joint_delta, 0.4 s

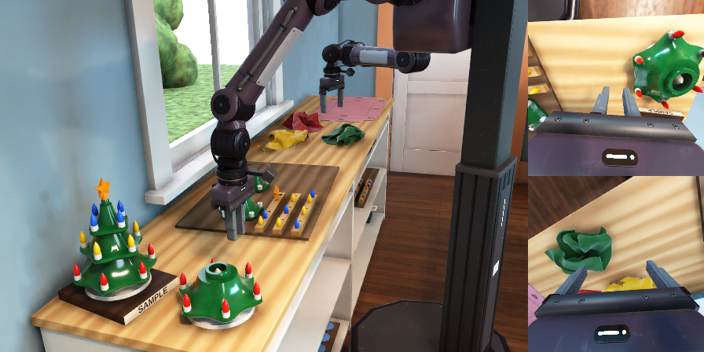R joints 29 6 14 62 -35 -93 19, 582 -310 165, 0 0 -100, 0 100 0, 110. L joints 23 93 -81 76 -32 14 94, 218 647 118, 0 0 -100, -22 97 0, 24. Torso joints 890. Base. Camera -494 1368 626, 61 -71 -35, -77 -64 -4

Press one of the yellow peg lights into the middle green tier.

R500500500501500500500500 L521475540618450377571500 B500500500
